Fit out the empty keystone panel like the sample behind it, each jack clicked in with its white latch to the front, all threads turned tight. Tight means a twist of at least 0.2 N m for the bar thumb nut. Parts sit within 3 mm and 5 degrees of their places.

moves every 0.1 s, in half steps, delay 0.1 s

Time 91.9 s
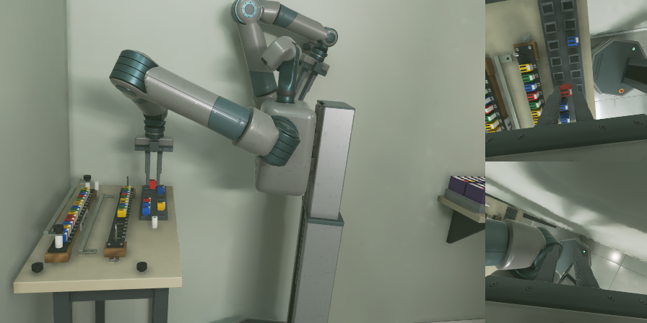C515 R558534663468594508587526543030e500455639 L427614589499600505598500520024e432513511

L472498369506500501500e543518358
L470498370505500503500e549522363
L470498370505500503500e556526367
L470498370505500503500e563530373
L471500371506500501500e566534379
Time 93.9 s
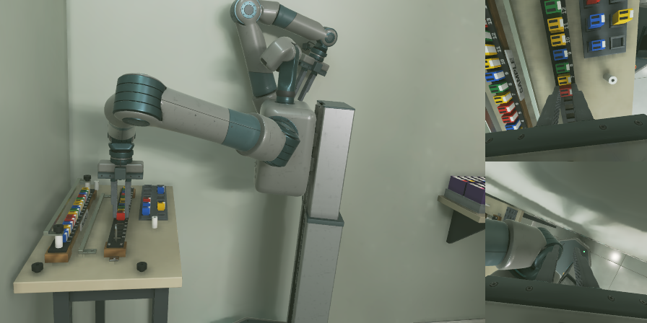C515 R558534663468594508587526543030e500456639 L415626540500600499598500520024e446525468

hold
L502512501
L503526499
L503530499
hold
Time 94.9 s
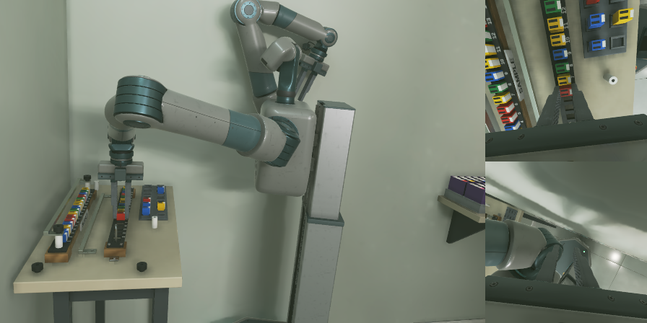C515 R558534663468594508587526543030e499456639 L415626539500600500598500520024e446526468

hold
hold
hold
L502492501500500500513
hold
hold
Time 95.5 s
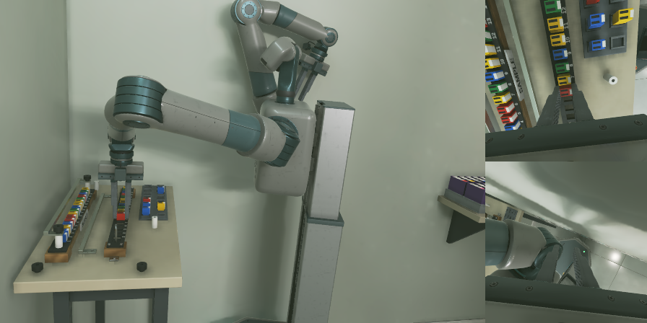C515 R558534663468594508587526543030e500455639 L415626539500600500598500520029e446526467

hold
L502484505e498486508
L504456511
L508442533
L517450567
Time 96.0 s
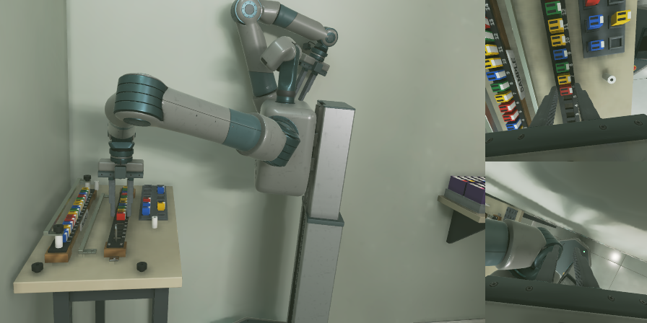C515 R558534663468594508587526543030e500455639 L415623540500600500598500520037e447524468

L525470600e459472580
L528486622e447476603
L528494631e446478616
L529498633500500500500e448484619
L530500630e454488622
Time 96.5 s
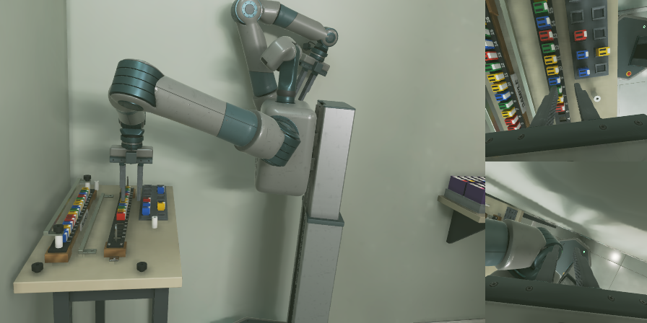C515 R558534663468594508587526543030e500455639 L419617558500600500598500520037e440518482

L531502628
L529514611
L522534581
L512540547
L505530521
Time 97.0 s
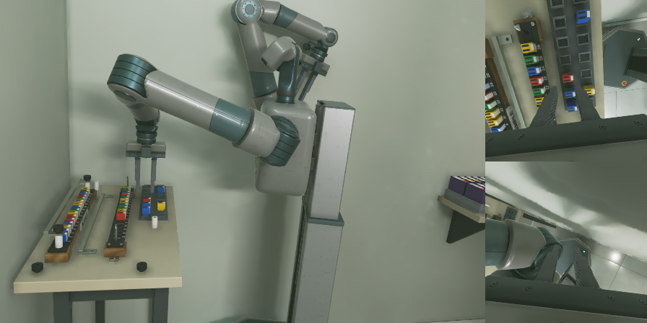C515 R558534663468594508587526543030e500455639 L424619582500600499598500520037e432517505

L504514506
hold
hold
hold
L500518500
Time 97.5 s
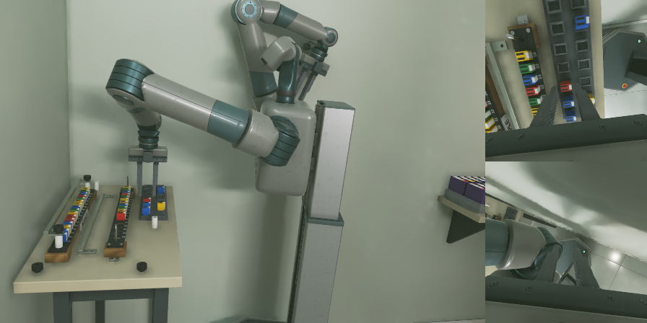C515 R558534663468594508587526543030e500455639 L425623584500600500598500520037e430519508

L500536500
L501542498
L503532499
hold
hold
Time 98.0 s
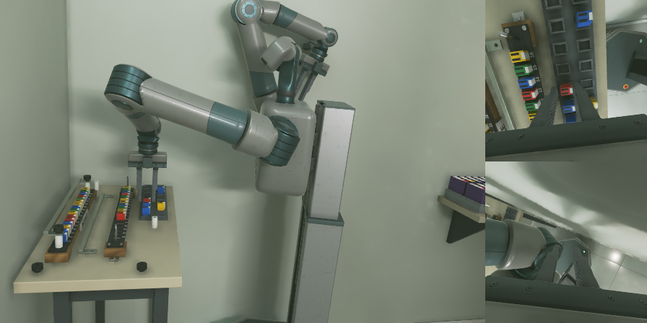C515 R558534663468594508587526543030e500455639 L424629584500600500598500520037e429523509

hold
L502500501500500500463
hold
hold
hold
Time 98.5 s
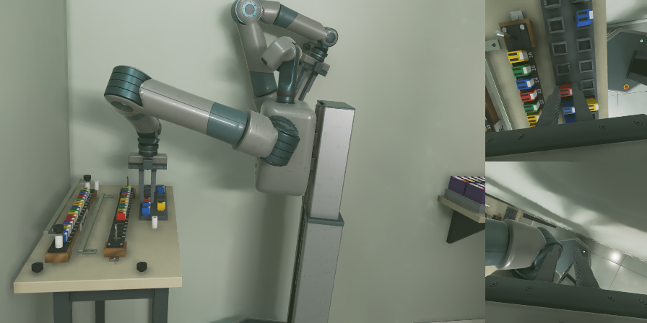C515 R558534663468594508587526543030e500455639 L425629584500600500598500520024e429523509

L501498498
L501488498
L501474498e507480499
L502442501
L502418496502500501500
L498418472504500502500
L493436438506500501500
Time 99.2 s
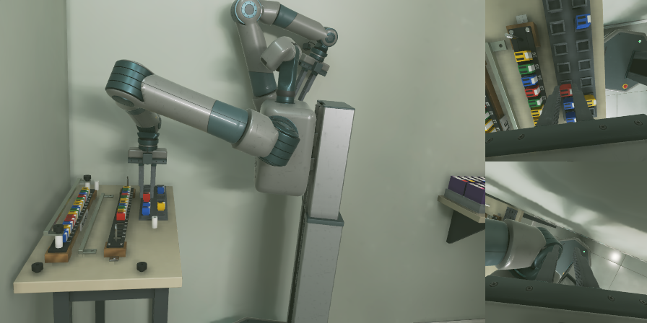C515 R558534663468594508587526543030e500455639 L424623584500600500598500520024e430519508

L487462402508500502500
L481482378511500501500e551508360
L480494367510500503500
L482498363508500502500
L481498365508500502500
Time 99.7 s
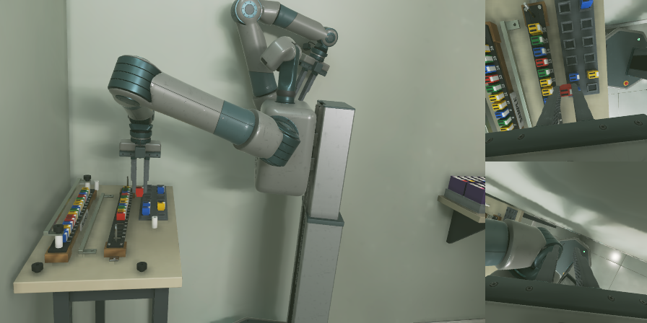C515 R558534663468594508587526543030e500455639 L421614566499600506598500520024e439517485

L481498365508500502500e581534368
L481504369508500502500
L483512379506500501500
L488534413504500502500
L494552450
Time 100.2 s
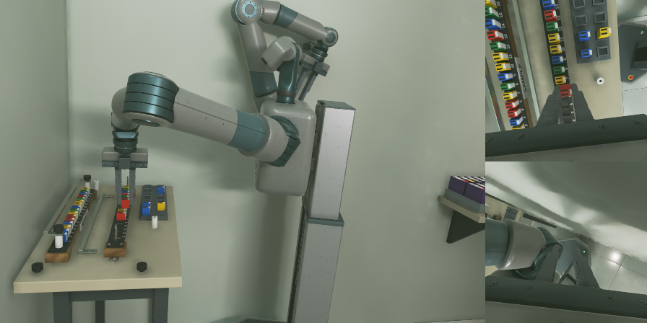C515 R558534663468594508587526543030e500455639 L417615539497599513598500520024e455524458

L500554482
L501542494
L504524493
L505512491498500499500
L503510499486500497500e471484535
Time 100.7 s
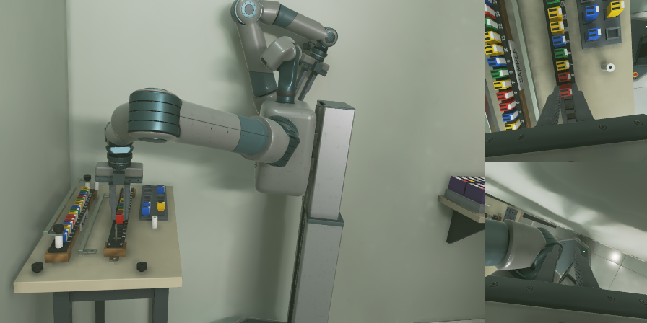C515 R558534663468594508587526543030e500455639 L416624533497599513598500520024e457530453

L500510509471500494500
L501510512470500494500
hold
hold
hold
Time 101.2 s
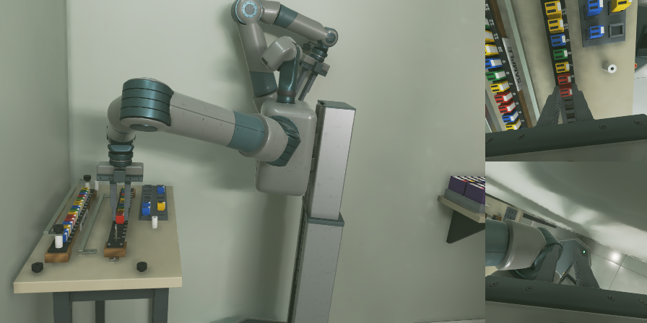C515 R558534663468594508587526543030e500455639 L416625533500600500598500520024e450526462

hold
hold
hold
L502514501
L503528499500500500500
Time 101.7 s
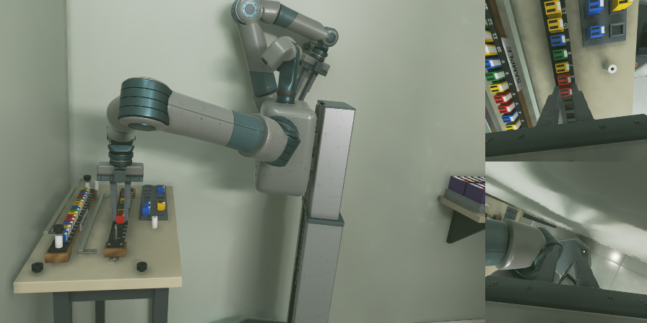C515 R558534663468594508587526543030e500455639 L416625533500600500598500520024e450526463

L503532499
Le493530496
L503512499e498530490
L503496499e504522488
L503492499
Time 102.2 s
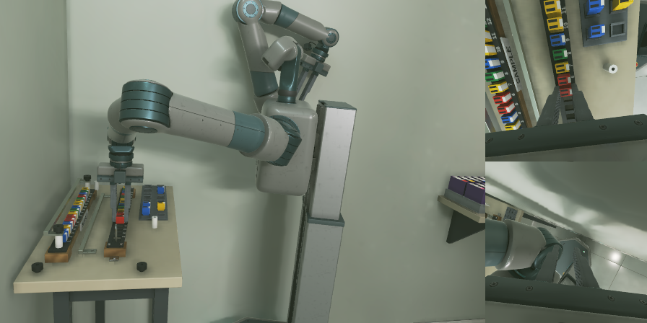C515 R559534663467594508587526543030e500455639 L416626533500600500598501520024e450528462

hold
hold
hold
hold
hold
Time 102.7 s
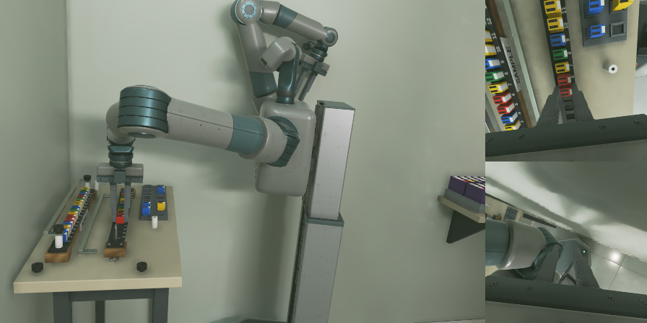C515 R558534663468594508587526543030e500455639 L416626533500600500598500520024e450530461

L502492501500500500513
hold
hold
hold
L502484505
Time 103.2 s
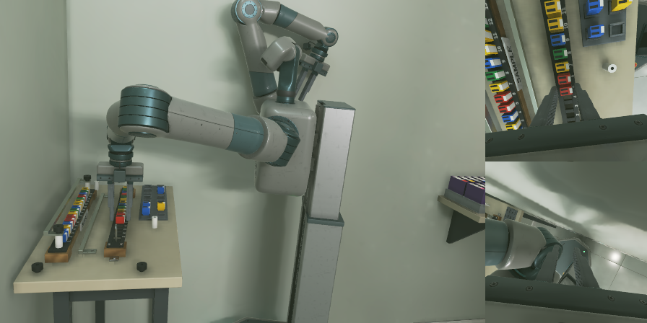C515 R558534663468594508587526543030e500455639 L416625533500600500598500520037e450530461

L504454513
L509440540
L516450580
L522472615e443466590
L523490635e431470613
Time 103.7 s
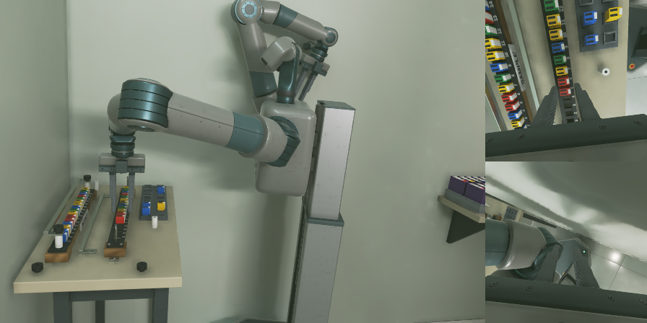C515 R558534663468594508587526543030e500455639 L417618538500600500598500520037e449526464

L524496642
L525498645500500500500
L528498644
L529498642e449490631
L526498643e456492635
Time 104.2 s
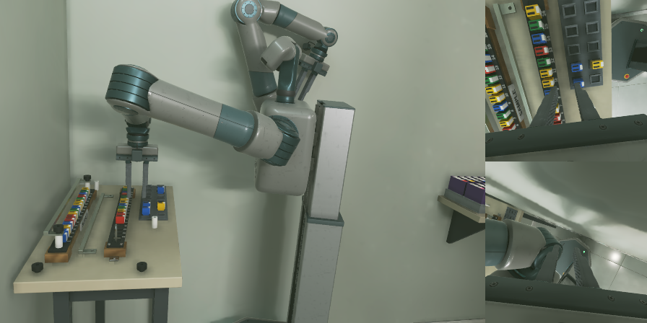C515 R558534663468594508587526543030e500455639 L421617566500600499598500520037e436521488

L526498643e463494638
L525500645e470498639
L526500643
L526500643
L525500641
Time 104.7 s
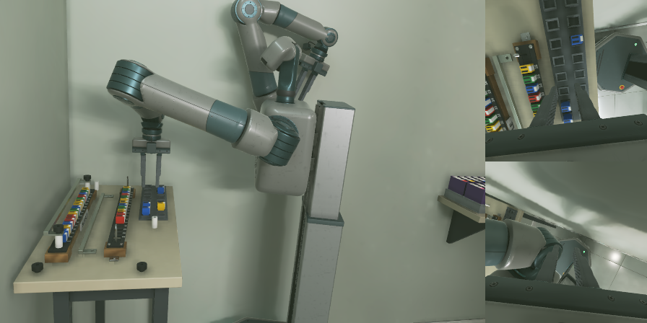C515 R558534663468594508587526543030e500455639 L426617595500600499598500520037e429520516

L523512622
L517534590
L511542553
L506532523
hold
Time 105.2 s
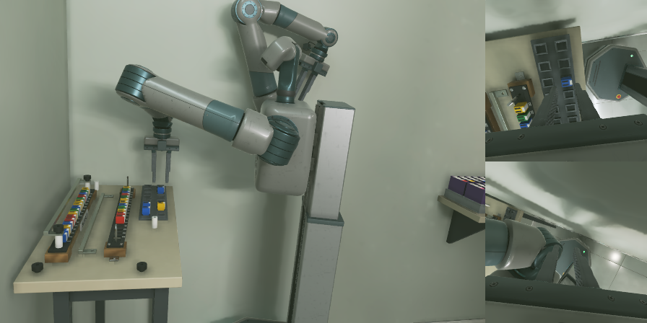C515 R558534664468594508587526543030e500455639 L430621617500600499598500520037e427524538

hold
hold
hold
L500518500
L500534500e495520509
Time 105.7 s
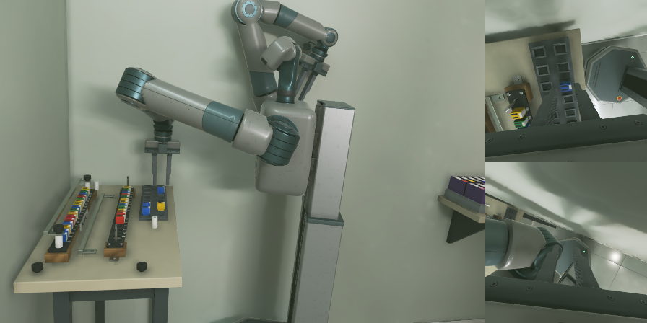C515 R558534663468594508587526543030e500455639 L431623618500600500598500520037e427525540

L501540498e495520509
L503530499
L503518499
hold
hold
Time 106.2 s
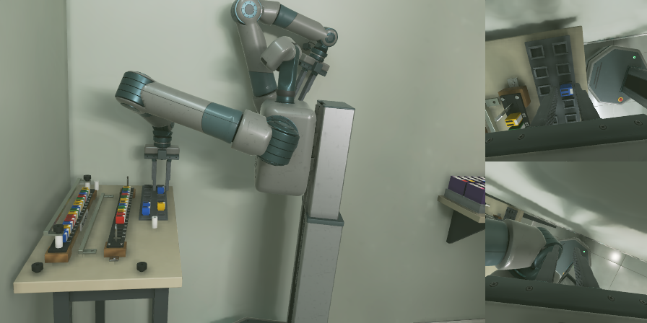C515 R558534664468594508587526543030e500455639 L430629618500600500598500520037e426528541

L501498498500500500463
hold
hold
hold
L503496499
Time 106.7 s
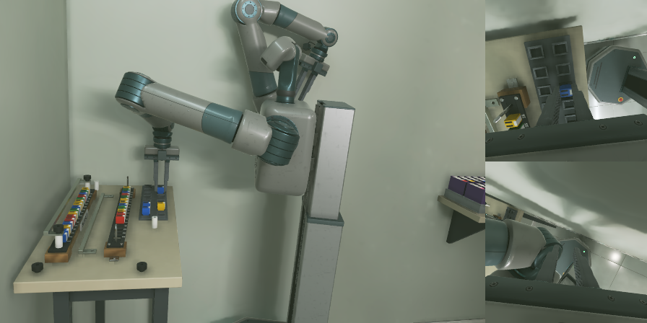C515 R558534663468594508587526543030e500455639 L430630618500600500598500520024e426528541

L503488499
L503472499
L503442499502500501500
L501416494
L497418462504500502500
L491436426
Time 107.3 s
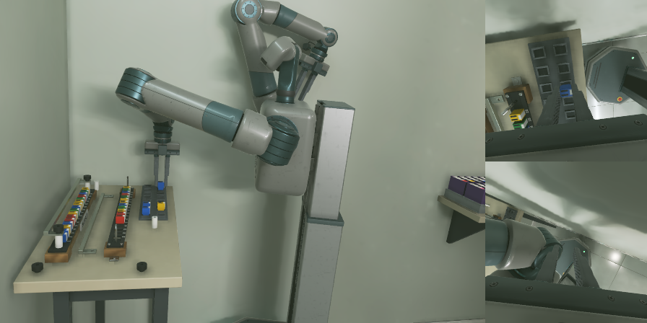C515 R558534664468594508587526543030e500455639 L430623619500600500598500520024e427524539

L487464388504500500500
L485482367504500500500e512488358
L483494357506500501500e518496345
L483498352506500501500e527502341
L483498352e534508340
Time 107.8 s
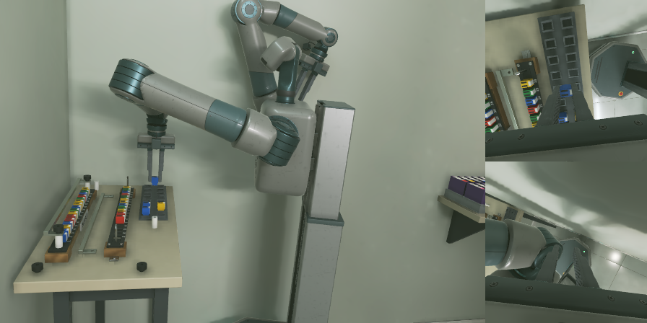C515 R558534663468594508587526543030e500455639 L427614598499600504598500520024e429519516

L483498352504500500500e543514345
L482498354504500500500e552518349
L482498354504500500500e561524349
L484498355504500502500e569526356
L484498355504500502500e578528360
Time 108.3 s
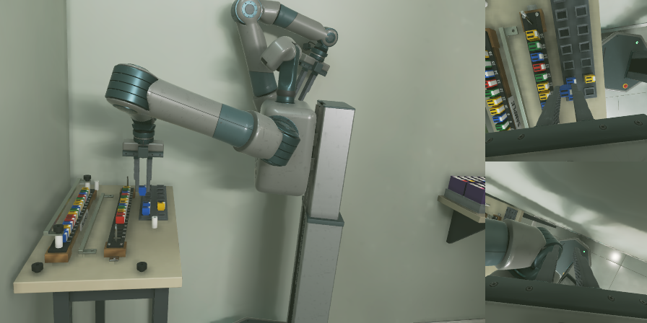C515 R558534663468594508587526543030e500455639 L423614569498600508598500520024e438521484

L483498357504500502500e585528368
L483500357504500500500e590534375
L484504359504500500500e591538387
L484510368504500502500e587540400
L488532404e559540433
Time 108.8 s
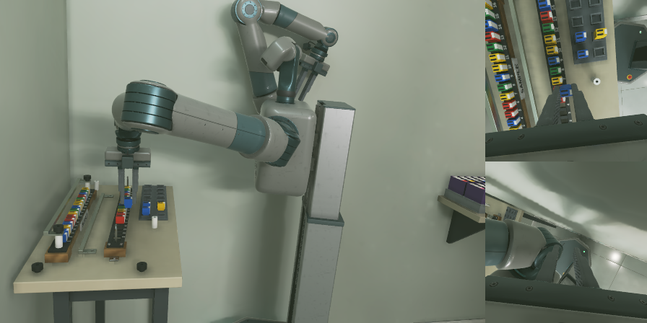C515 R558534663468594508587526543030e500455639 L419615540498599512598500520024e455528456

L493552443e526538466
L497556479e505528487
L501544494500500500500
L504524493
L505512489498500499500
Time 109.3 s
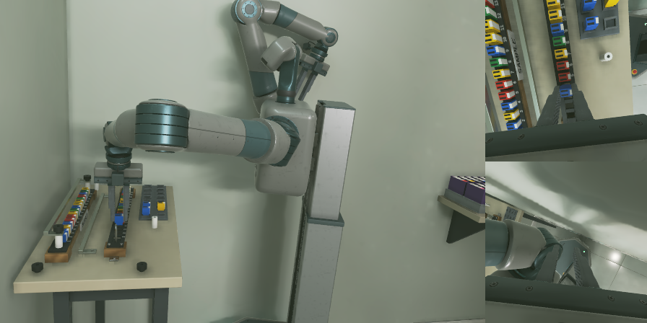C515 R558534663468594508587526543030e500455639 L417623527497599513598500520024e462535448

L504508497483500498500
L501508507470500494500
L499510511469500495500
L500508509
hold
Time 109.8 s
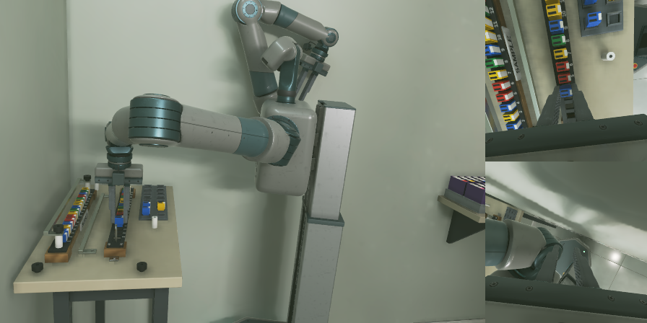C515 R559534663468594508587526543030e500455639 L417624527499600503598500520024e456532454

L501506503500500500500
hold
hold
L502514501
L503528499
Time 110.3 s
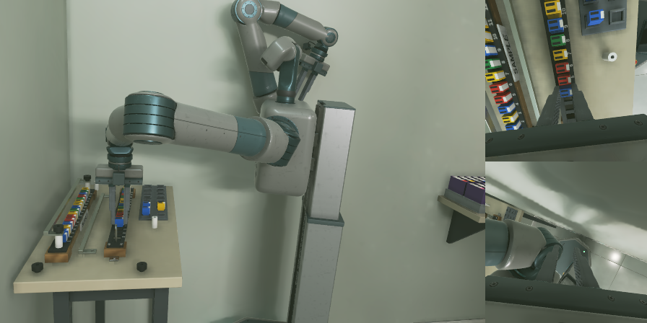C515 R558534663468594508587526543030e500455639 L417625527500600500598500520024e454532456

L504532497500500500500
hold
L503510499
L503494499e502494501
L503490499e504488500
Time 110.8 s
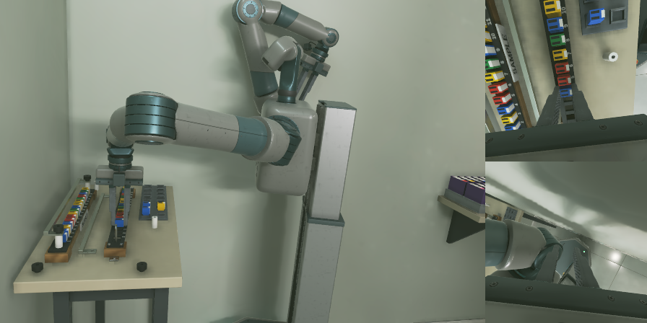C515 R559534663467594508587526543030e500455639 L417626527500600500598500520024e454533456

Le503492499
L503490499
hold
hold
hold
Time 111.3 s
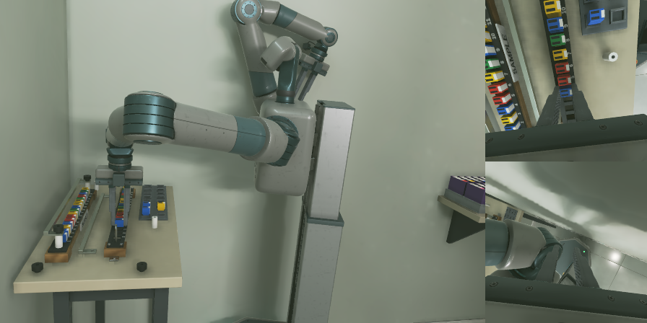C515 R558534663468594508587526543030e500455639 L417626527500600500598500520024e454532456

L503490499500500500513
hold
hold
hold
L502484505
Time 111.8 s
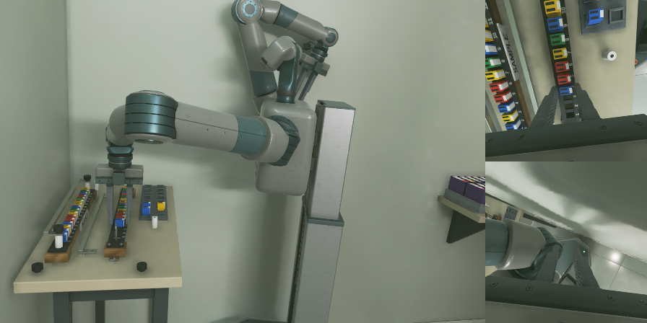C515 R558534663468594508587526543030e500455639 L417625527500600500598500520037e455532455

L504458509
L512442529
L528450559e480464535
L541468588e459466558
L550486609e445468577
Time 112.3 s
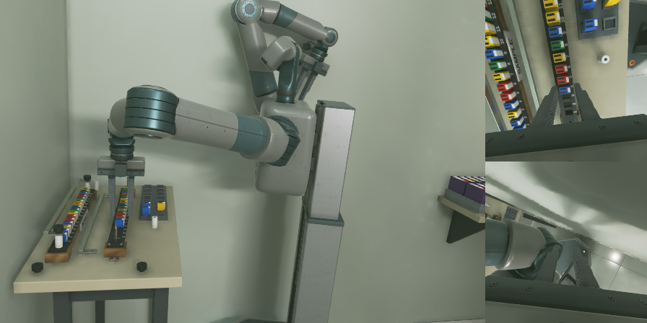C515 R558534663468594508587526543030e500455639 L419618530500600500598500520037e454528457

L551494616e439474588
L554498619e439478594
L554498619e439480602
L555498618e443482608
L555500618e446486611
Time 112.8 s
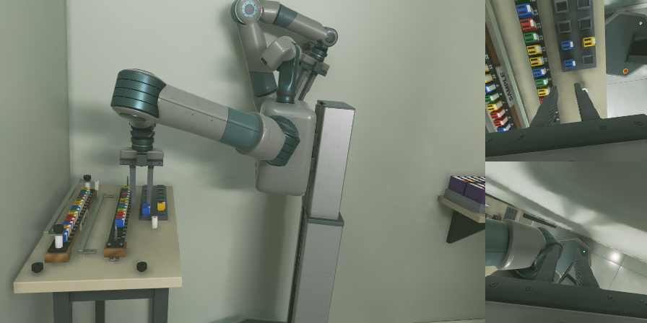C515 R558534663468594508587526543030e500455639 L428617553500600500598500520037e443522474

L555504618e449488618
L546516600
L533534571
L520540539
L510530516
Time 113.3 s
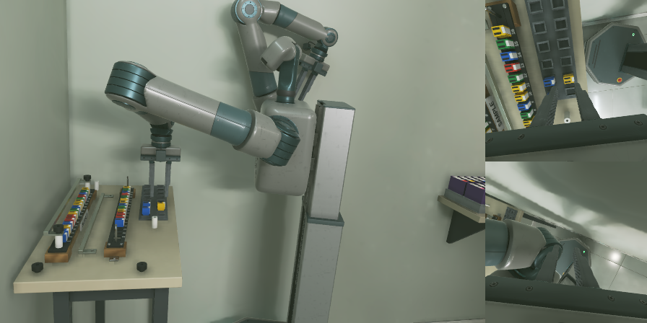C515 R558534663468594508587526543030e500455639 L438619574500600499598500520037e433520496

hold
hold
hold
hold
L502518501
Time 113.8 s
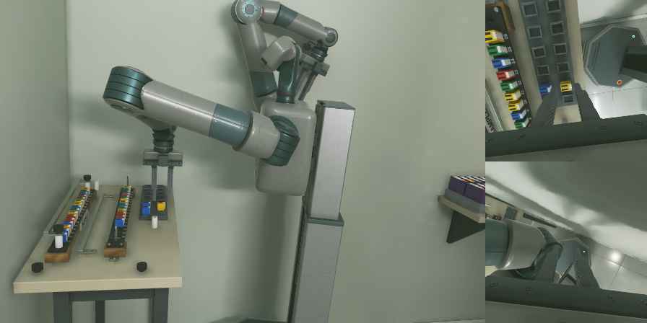C515 R558534663468594508587526543030e500455639 L439623576500600500598500520037e431523498

L502536501
L502542501
L500532500
hold
hold
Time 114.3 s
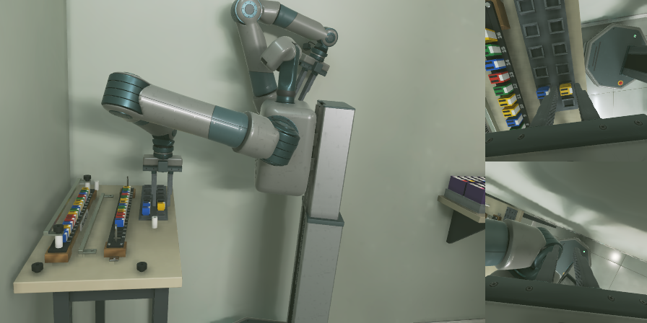C515 R558534663468594508587526543030e500455639 L439629576500600500598500520037e430527499

hold
L502498501500500500463
hold
hold
hold
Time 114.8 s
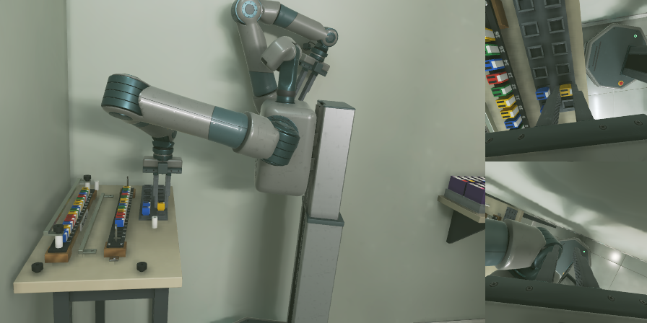C515 R558534663468594508587526543030e500455639 L439629576500600500598500520024e430528499

hold
L503488499
L503474499
L502444501e514460494
L502422496502500501500e523446480
L494420477504500502500
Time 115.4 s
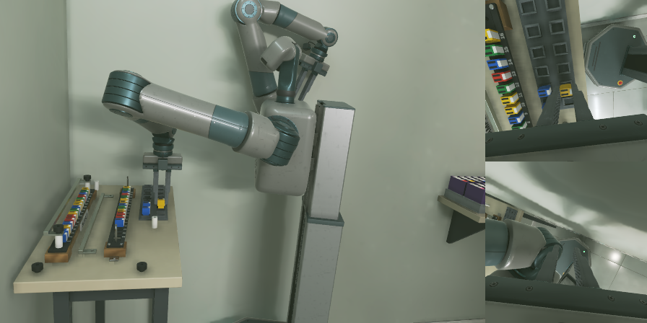C515 R558534663468594508587526543030e500455639 L439625576500600500598500520024e430525499

L484434447506500501500
L473460417506500501500
L462480393506500501500
L460494381506500501500e566524365
L458498375506500501500e575530365
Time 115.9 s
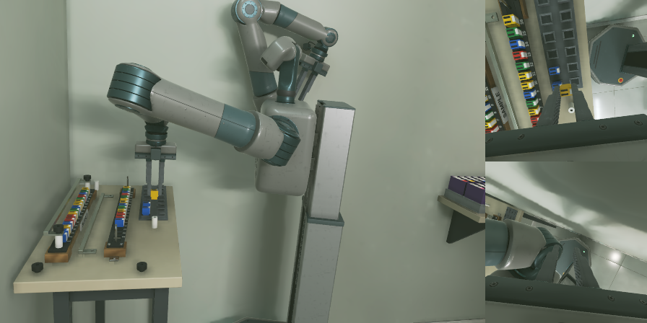C515 R558534663468594508587526543030e500455639 L434614563499600505598500520024e439520483

L458498375508500502500e582532374
L458498375507500504500e585536382
L458498375507500504500e587538391
L457500377505500503500e583542403
L459504383505500503500e581538416
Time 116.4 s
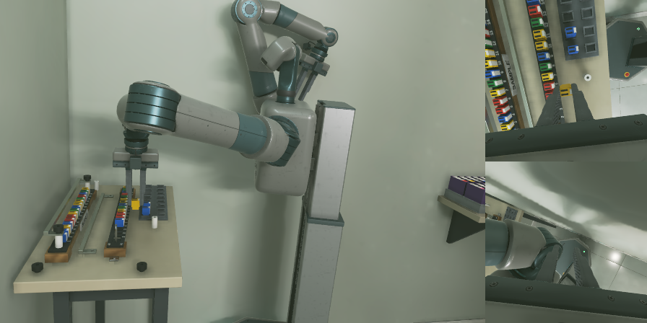C515 R558534663468594508587526543030e500455639 L425614538498599511598500520024e455527456

L464514394505500503500
L475534425504500502500
L488552458
L497552485
L500540496
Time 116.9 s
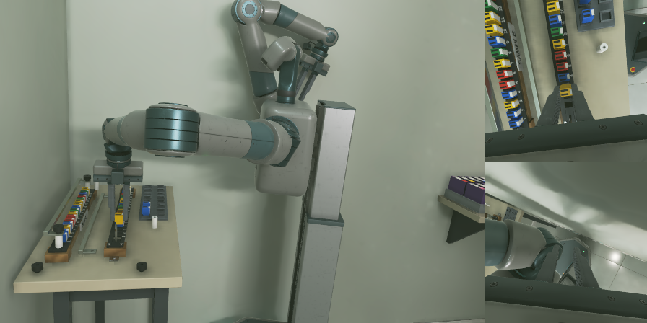C515 R558534663468594508587526543030e500455639 L419620521497599514598500520024e468535443

L503522495
L505512491497500501500
L503510499484500496500
L500510509470498494500
L499510511470498494500
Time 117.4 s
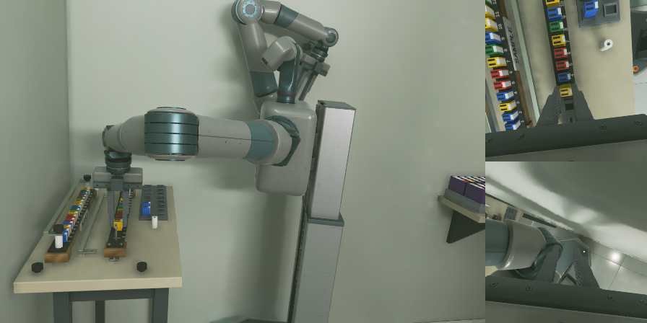C515 R559534663467594508587526543030e500455639 L419624520497599511598501520024e467537443

hold
hold
L502496505499500502500
hold
hold
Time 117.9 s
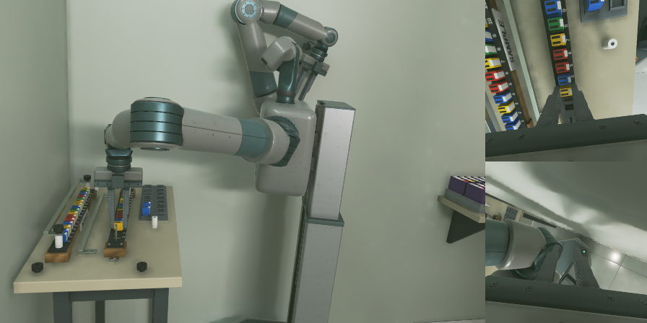C515 R558534663468594508587526543030e500455639 L418626521500600500598500520024e459534451

L502512501e495502504
L503526499e497508501
L503530499
hold
L503512499
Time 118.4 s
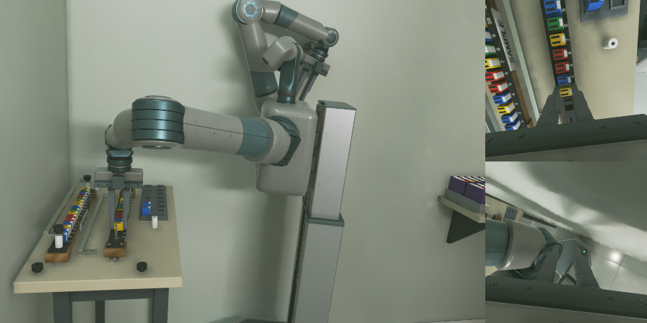C515 R559534663467594508587526543030e500455639 L419626521499600500598501520024e459534451

L503496499501500498500
L503492499
hold
L502492501
hold
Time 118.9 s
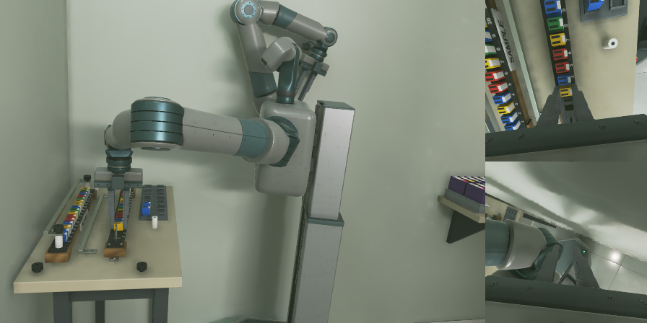C515 R558534663468594508587526543030e500456639 L419626521500600500598500520024e459534450

hold
hold
L502492501500500500513
hold
hold
hold
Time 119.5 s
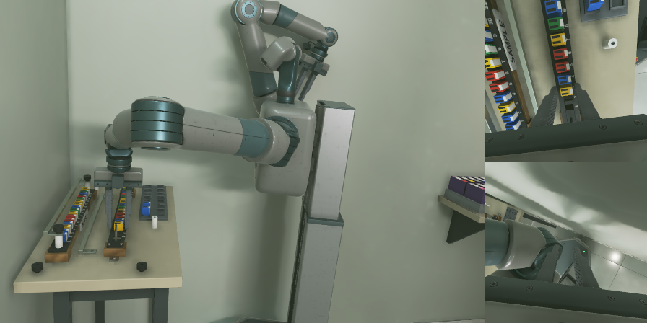C515 R558534663468594508587526543030e500455639 L418625521500600500598500520037e459534450

L503484504
L503456508
L505442530
L512450564e468464540
L516470596e446460567
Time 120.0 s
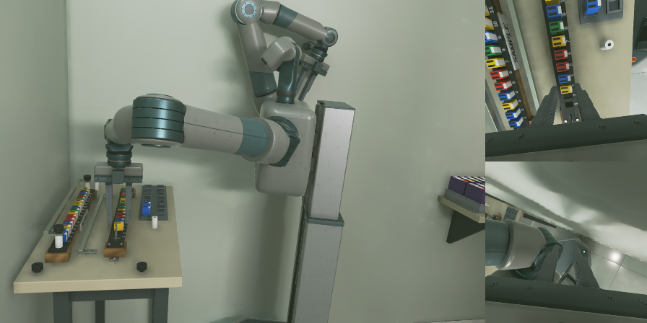C515 R558534663468594508587526543030e500455639 L419621522500600500598500520037e460532451

L519486617e430466585
L520494624e427472595
L522496628
L522498628
L524498629
